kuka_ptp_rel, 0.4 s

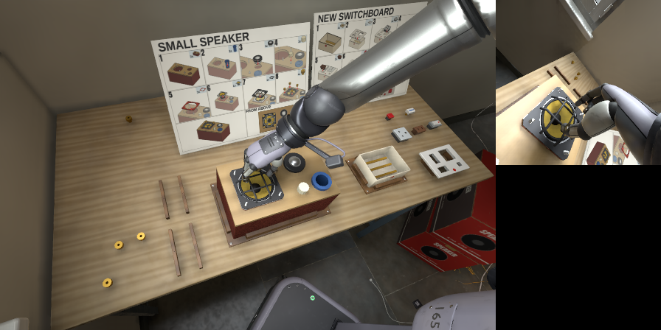R joints 148 19 1 121 64 -20 -126, 445 -117 163, 1 1 -100, 59 81 1, 25, tips 12 13 104, 12 66 106, 6 37 62, -8 34 55. Torso joints 818. Base. Camera 354 132 630, 23 -47 -85, -82 -56 9

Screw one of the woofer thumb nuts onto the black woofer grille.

PTP_REL {A1 -2.31, A2 -11.07, A3 1.60, A4 -9.60, A5 2.99, A6 -2.94, A7 13.34}
GRIP(20.2)
SET_thumb({thumb_x 0.5, thumb_y 1.0, thumb_z 0.0})
SET_index({index_x 0.5, index_y -3.2, index_z 0.0})
